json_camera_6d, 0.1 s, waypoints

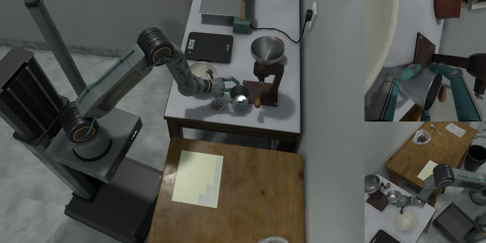R 248 -149 1465, 89 3 46, 46 -4 -88, 65, tips 0 -15 146, 16 10 147, -76 45 143. Camera 1246, -5 -51 -86
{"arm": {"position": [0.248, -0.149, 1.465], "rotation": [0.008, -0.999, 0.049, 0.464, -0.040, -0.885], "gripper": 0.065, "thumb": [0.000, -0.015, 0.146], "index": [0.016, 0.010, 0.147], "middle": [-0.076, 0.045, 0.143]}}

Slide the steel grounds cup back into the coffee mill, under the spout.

{"arm": {"position": [0.287, -0.169, 1.473], "rotation": [0.041, -0.996, 0.077, 0.507, -0.045, -0.861], "gripper": 0.051, "thumb": [0.000, -0.011, 0.144], "index": [0.000, 0.008, 0.141], "middle": [-0.055, 0.032, 0.150]}}
